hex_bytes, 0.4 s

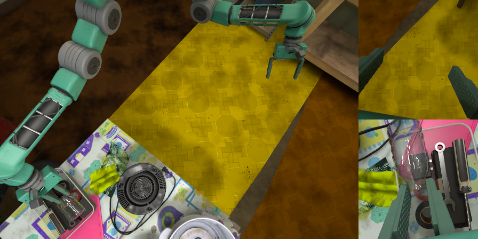R -345 769 -52, 35 85 -40, -66 -8 -75, 24. L 542 671 463, 17 84 -52, -95 28 14, 104. Base. Camera 902, 10 94 33, 99 -10 0

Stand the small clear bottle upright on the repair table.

7CE71268360C66231DC9F800800800800800800000800800800
